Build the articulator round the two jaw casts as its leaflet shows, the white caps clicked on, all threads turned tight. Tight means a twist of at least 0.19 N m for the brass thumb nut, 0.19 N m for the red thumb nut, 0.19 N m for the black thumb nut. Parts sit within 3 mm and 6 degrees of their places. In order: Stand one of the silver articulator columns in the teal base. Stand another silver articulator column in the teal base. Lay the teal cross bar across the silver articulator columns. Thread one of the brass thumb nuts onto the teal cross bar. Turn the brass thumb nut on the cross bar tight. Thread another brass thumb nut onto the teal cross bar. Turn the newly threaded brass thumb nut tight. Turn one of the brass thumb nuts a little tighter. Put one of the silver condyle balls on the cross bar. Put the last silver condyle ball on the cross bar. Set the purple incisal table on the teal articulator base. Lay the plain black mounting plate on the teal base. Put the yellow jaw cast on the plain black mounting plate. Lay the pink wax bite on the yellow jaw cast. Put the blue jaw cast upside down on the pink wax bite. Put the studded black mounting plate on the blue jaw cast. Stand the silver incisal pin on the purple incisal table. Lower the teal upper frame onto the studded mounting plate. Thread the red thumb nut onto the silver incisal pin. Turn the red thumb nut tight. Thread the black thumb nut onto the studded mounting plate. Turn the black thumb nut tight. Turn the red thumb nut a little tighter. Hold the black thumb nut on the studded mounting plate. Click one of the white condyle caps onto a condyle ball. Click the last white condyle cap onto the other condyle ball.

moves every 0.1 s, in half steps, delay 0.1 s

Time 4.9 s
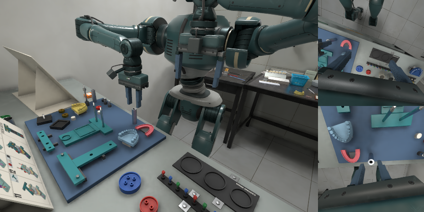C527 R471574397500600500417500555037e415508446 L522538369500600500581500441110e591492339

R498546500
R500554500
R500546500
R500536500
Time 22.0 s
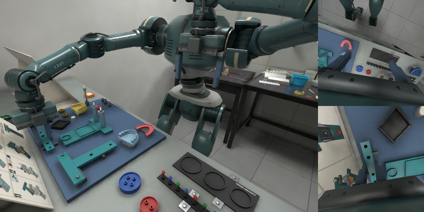C527 R399593360500600499569500572021e425523430 L522538369500600500581500441110e591493339

R509468505
R526444519
R548428535
R568424551
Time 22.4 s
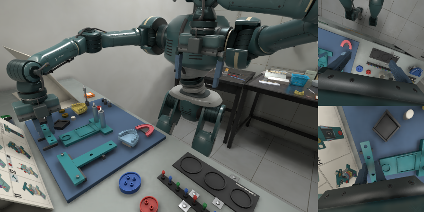C527 R405582364500600499569501572021e419516438 L522538369500600500581500441110e591493339

R583428561
R590434567
R594442568e479458561
R594456568e485464550
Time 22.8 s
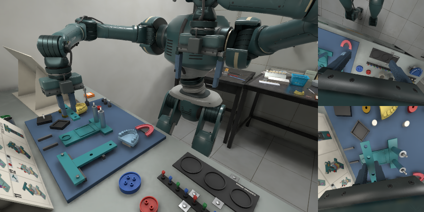C527 R423569378499600499569502572021e412506452 L522538369500600500581500441110e591493339

R590472567e489474544
R564496547
R537514526
R515516510
